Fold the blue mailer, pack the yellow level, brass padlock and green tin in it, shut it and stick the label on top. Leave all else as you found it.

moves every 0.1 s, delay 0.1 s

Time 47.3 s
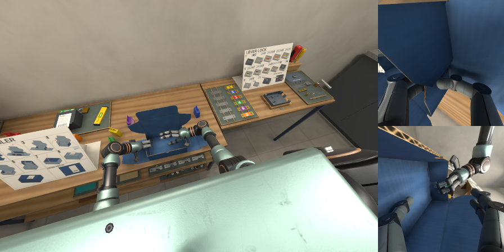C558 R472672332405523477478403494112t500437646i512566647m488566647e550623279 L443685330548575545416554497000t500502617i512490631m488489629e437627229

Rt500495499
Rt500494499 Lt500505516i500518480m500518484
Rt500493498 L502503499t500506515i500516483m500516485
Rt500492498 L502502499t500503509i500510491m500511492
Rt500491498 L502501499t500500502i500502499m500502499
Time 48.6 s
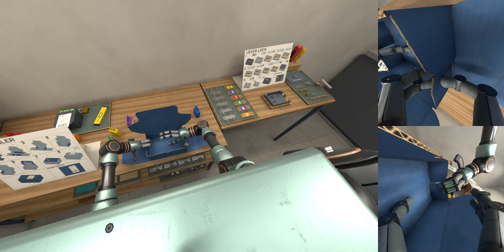C559 R472672332405522478478403494113t500436646i512566647m488566647e550623278 L443680329547576544416554497013t500512623i512481631m488481630e437627228

L498486499t500509505i500497500m500497501
Rt500486496 L498485499t500509502i500494500m500494500
L498485499t500506502i500496500m500496500
L498485499t500507501i500494500m500494500
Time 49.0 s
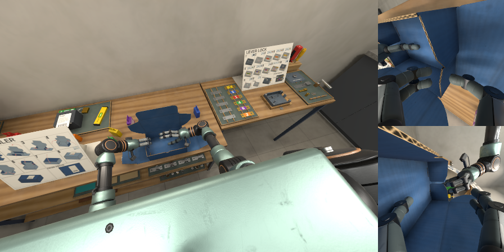C558 R472671332405522478479402494113t500436646i512566647m488566647e550623278 L442674329547576544416554497031t500524628i512476631m488476630e435626227

Rt500486496 L493487498498500501500
Rt500485495 L483490495493500503500
L472495491488500505500t500504500i500496500m500496500
Rt500485495 L463501487485500507500
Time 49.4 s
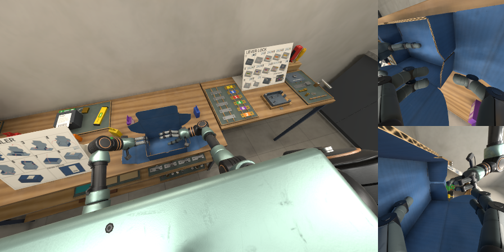C558 R472671332405522478479402494114t500435646i512566647m488566647e549623278 L437669326545580539414551493041t500530629i512471631m488471630e432626227

Rt500484495 L459504486484499508500t500504502i500496503m500495503
L457506485483499508500t500503503
L461508485484499507500t500502502i500498503m500497503
Rt500484494 L468512487486499506500t500501501i500499501
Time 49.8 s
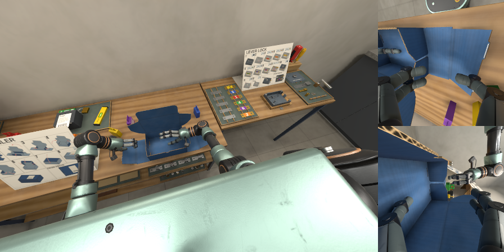C558 R472671332405522478479402494114t500435646i512566647m488566647e550623278 L419671319535592519410539482051t500534631i512467633m488466633e421623232

Rt500483494 L477513491489499505500
L489508496t500501501
hold
hold
